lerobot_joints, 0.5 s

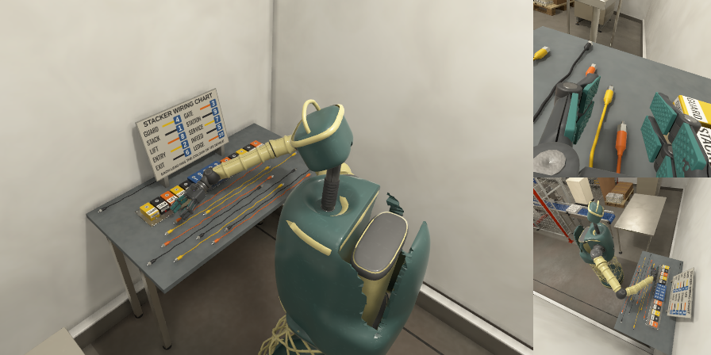R joints 77 47 79 92 -22 -31 90, 801 -56 922, 14 91 -39, 99 -15 0, 60. Torso joints 724. Base. Camera -263 829 2212, 42 -65 -63, -83 -55 1
{"j1.pos": 77.2, "j2.pos": 46.8, "j3.pos": 79.1, "j4.pos": 92.2, "j5.pos": -22.0, "j6.pos": -31.2, "j7.pos": 89.6, "grip.pos": 54, "t1.pos": 723.9, "forward.pos": 0.0, "left.pos": 0.0, "turn_left.pos": 0.0}

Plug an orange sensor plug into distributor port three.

{"j1.pos": 74.6, "j2.pos": 44.7, "j3.pos": 80.4, "j4.pos": 87.1, "j5.pos": -20.5, "j6.pos": -34.8, "j7.pos": 85.7, "grip.pos": 20, "t1.pos": 723.9, "forward.pos": 0.0, "left.pos": 0.0, "turn_left.pos": 0.0}
